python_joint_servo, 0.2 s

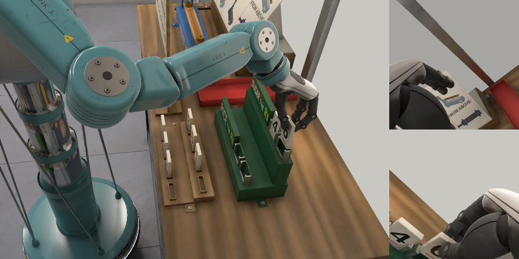R joints 42 45 -47 84 28 -64 40, 560 -370 214, 1 -14 -99, 98 -17 3, 3, tips 15 37 125, 22 54 126, 5 56 125. L joints 96 17 -73 103 61 -102 79, 462 23 497, 0 0 -100, -100 0 0, 96, tips 15 12 123, 21 -106 124, 4 -106 125. Torso joints 524. Base. Camera 206 -844 737, 20 67 -71, 97 -24 5
right.servo_j([0.742, 0.789, -0.816, 1.467, 0.481, -1.117, 0.707])
right.gripper.move(0.003)
right.move_thumb(0.015, 0.037, 0.125)
right.move_index(0.022, 0.054, 0.126)
right.move_middle(0.005, 0.056, 0.125)
left.servo_j([1.674, 0.297, -1.281, 1.802, 1.066, -1.781, 1.373])
left.gripper.move(0.096)
left.move_thumb(0.015, 0.012, 0.123)
left.move_index(0.021, -0.106, 0.124)
left.move_middle(0.004, -0.106, 0.125)
torso.move(0.524)
base.move(0.000, 0.000, 0.000)

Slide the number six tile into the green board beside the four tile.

right.servo_j([0.726, 0.807, -0.793, 1.445, 0.550, -1.058, 0.677])
right.gripper.move(0.000)
right.move_thumb(0.017, 0.055, 0.119)
right.move_index(0.020, 0.041, 0.121)
right.move_middle(0.005, 0.050, 0.123)
